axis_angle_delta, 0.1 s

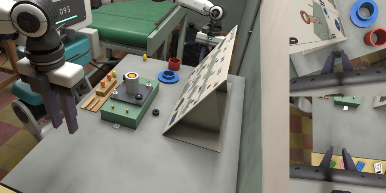R 469 -321 188, 0 0 -100, 99 17 0, 35. L 571 399 20, 0 -20 -98, -100 1 0, 24. Base. Camera 836 -555 577, -42 68 -61, 84 54 2

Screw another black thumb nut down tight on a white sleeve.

right position: 0.0 0.0 0.0
left position: -1.1 -0.5 2.7; rotation: 0.00 -0.01 1.00 1.7; gripper: 0.0
base: 0.0 0.0 0.0
